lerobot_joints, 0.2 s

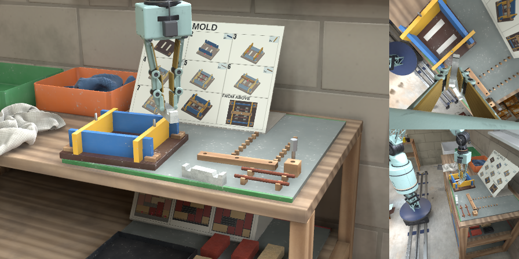R joints 70 38 104 0 38 -79, 285 -719 172, 0 -1 -100, 16 -99 1, 20. Torso joints 162. Base. Camera -1164 -519 603, 93 -17 -33, -19 -98 -2
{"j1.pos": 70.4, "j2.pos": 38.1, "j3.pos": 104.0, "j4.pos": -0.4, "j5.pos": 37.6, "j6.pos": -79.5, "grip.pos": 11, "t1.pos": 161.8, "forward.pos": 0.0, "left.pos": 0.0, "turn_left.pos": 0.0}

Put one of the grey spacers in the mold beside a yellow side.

{"j1.pos": 68.7, "j2.pos": 37.3, "j3.pos": 104.7, "j4.pos": 0.5, "j5.pos": 38.0, "j6.pos": -69.0, "grip.pos": 6, "t1.pos": 161.8, "forward.pos": -0.1, "left.pos": 0.0, "turn_left.pos": 0.0}
